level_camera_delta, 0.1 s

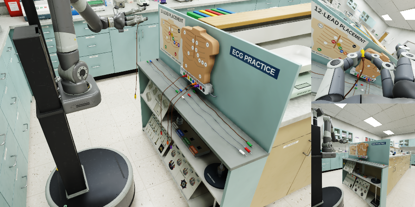R -101 373 1495, 95 2 31, 26 -56 -79, 5, tips 0 -16 175, 30 99 175, 0 12 178, -30 95 176. Base. Camera 1580, -1 56 83, 100 2 0

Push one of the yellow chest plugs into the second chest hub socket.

R513549474496515505495t500527486i500500500m500460475r500500500 B500500500
